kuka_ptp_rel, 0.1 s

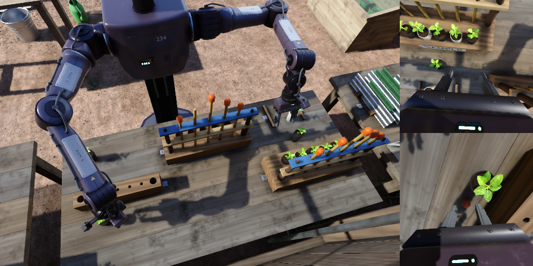R joints 90 25 -125 53 -61 20 3, 612 -281 794, 0 0 -100, -87 -50 0, 42. L joints 120 100 -118 108 -73 -7 -82, 430 489 931, 34 0 -94, 0 -100 0, 64. Torso joints 710. Base. Camera 829 -13 1780, -46 13 -88, 26 97 1

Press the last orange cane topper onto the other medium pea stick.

; hold
